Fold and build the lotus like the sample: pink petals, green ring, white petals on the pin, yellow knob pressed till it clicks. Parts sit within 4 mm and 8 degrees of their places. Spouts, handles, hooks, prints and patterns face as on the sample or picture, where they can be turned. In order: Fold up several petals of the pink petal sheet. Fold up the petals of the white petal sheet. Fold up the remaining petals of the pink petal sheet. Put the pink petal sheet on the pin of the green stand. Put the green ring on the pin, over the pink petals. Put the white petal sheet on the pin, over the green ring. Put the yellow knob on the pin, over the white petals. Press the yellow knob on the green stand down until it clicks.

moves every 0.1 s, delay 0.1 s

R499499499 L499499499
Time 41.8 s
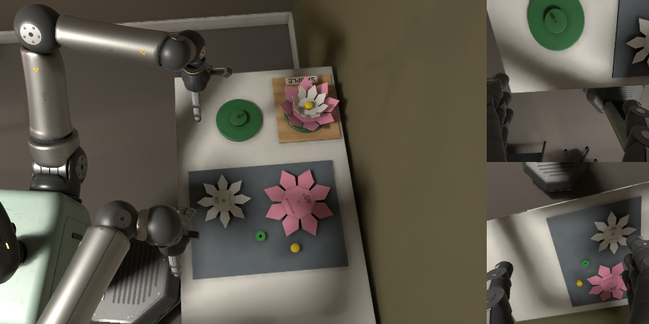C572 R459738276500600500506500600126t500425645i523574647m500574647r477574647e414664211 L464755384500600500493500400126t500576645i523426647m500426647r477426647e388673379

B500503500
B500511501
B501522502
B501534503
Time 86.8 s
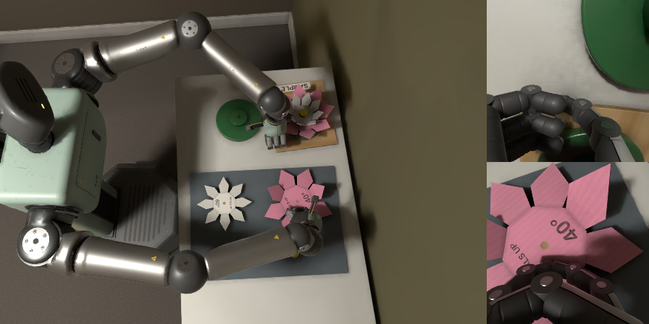C572 R546814307511586550598500478000t500476639i523460543m500487640r477460540e462736258 L522817378500600500481500598000t500498644i523489608m500489608r477489608e461721414

R498494500 L510499509t500504502
R498488500 L506499506
R498482500 L503499504t500505502
R498479500 L501499502
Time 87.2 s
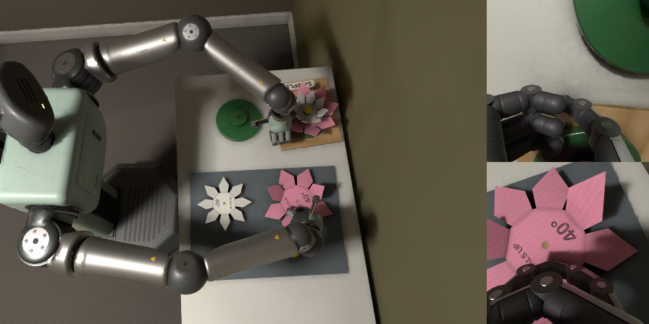C572 R546809307511586550598500478000t500476639i523460543m500487640r477460540e462733257 L525817381500600500481500598000t500499645i523489608m500489608r477489608e461722413

R498486500 L496498498t500505502
R498494500 L491495493
L487488491t500501500
L487482491t500498499
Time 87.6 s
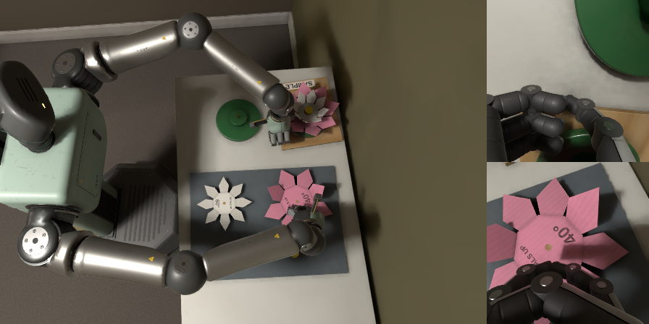C572 R546807307511586550598500478000t500476639i523460543m500487640r477460540e462731257 L523815378500600500480500598000t500503646i523489608m500489608r477489608e461720414

L492486494
hold
hold
hold
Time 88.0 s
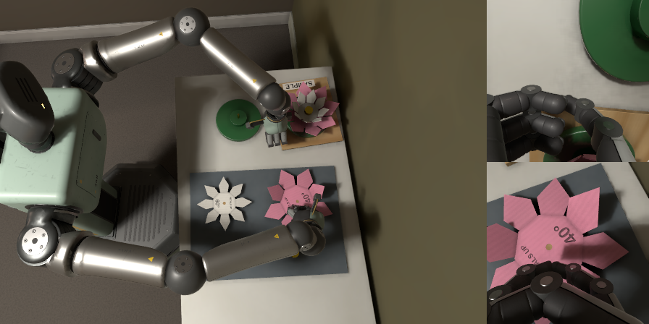C572 R546807307511586550598500478000t500476639i523460543m500487640r477460540e462731257 L521812377500600500480500598000t500501645i523489608m500489608r477489608e460718415

hold
L498499500
R497499500
hold
hold
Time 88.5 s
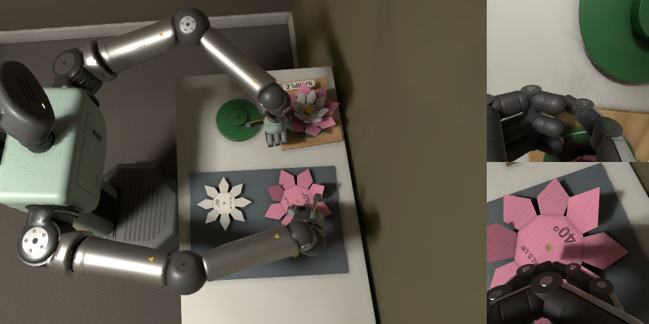C572 R546807307511586550598500478000t500476639i523460543m500487640r477460540e462731257 L521812377500600500480500598000t500501645i523489608m500489608r477489608e460718415

hold
R496503505 L498499500
R495508510 L497499499
R495513511 L497498498499499500500
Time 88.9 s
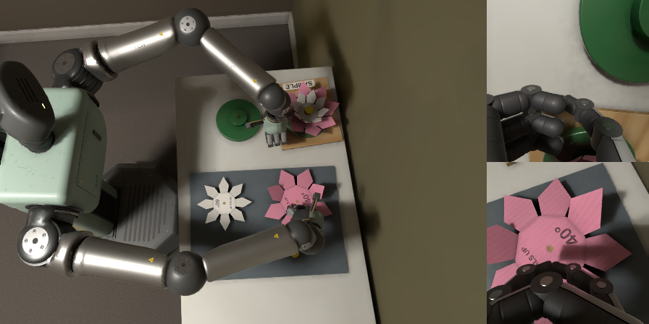C572 R545808309511586550598500478000t500476639i523460543m500487640r477460540e462732257 L521812377500600500480500598000t500501645i523489608m500489608r477489608e460718415

R496515509 L497497497
R497513504 L497497494498498499500e499498500
R498509501 L497497490496498498500
R498506500 L498496487495497498500
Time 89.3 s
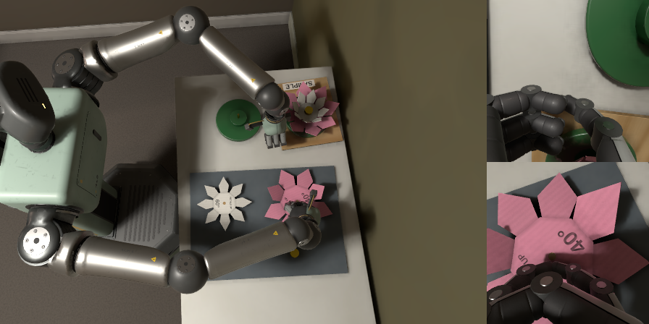C572 R545814311511586550598500478000t500476639i523460543m500487640r477460540e462736258 L520811374502600496478504597000t500501645i523489608m500489608r477489608e459717417

R498504500 L500496484494496498500
R499502495 L501496481493496498500
R500502491 L502496479492495498500
R501502488 L504496476491494497500
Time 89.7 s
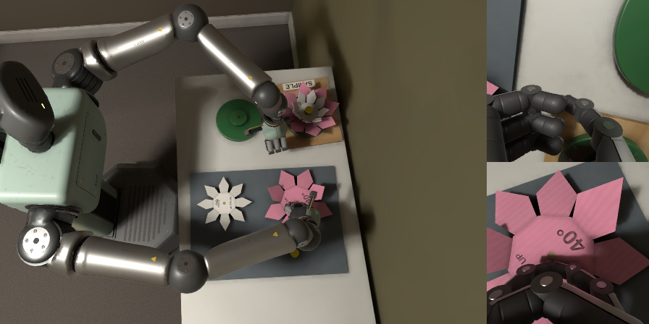C572 R545815310511586551598500478000t500476639i523460543m500487640r477460540e462737258 L521809366505599487472514595000t500501645i523489608m500489608r477489608e459719419

R501502488 L505496474491494497500
R500502491 L505496475491495497500
R499501495 L505497477491495497500
R498496498e501495500 L504497480492495497500
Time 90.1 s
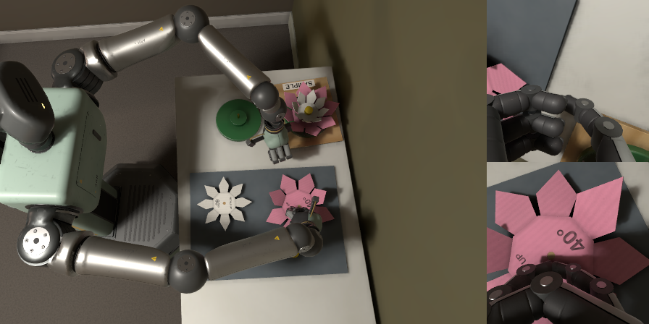C572 R546815307511586551598500478000t500476639i523460543m500487640r477460540e462737258 L523808355511596474465528589000t500501645i523489608m500489608r477489608e459723421

R498490500e500492500 L503497483493496497500
R497483506e500491503 L502497486495497498500
R495480512e501491505 L501497490496498499500
R495483515e502493507 L501497493497498499500
